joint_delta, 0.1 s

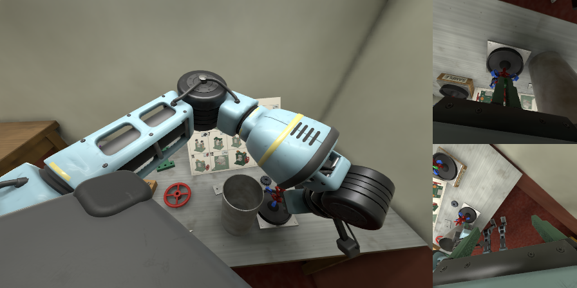R joints 138 37 -82 77 -76 115 -136, 535 -257 384, 0 0 -100, 0 -100 0, 110. L joints 124 4 -104 101 81 -94 -42, 455 1 126, 30 27 -91, -66 75 1, 6. Torso joints 425. Base. Head 36 41. Camera 172 50 522, 61 44 -66, 59 -81 0

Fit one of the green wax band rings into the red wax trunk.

L498501498499498502499494 B500500500
